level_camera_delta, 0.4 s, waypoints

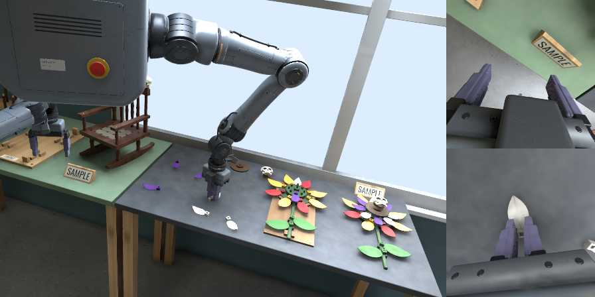R 53 722 1036, 0 100 0, 81 0 -58, 16. L -542 616 1045, 0 100 0, 98 0 17, 94. Base. Camera 739, 6 45 89, 99 -13 0

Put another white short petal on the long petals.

R503494501500500500493 L500500500 B500500500
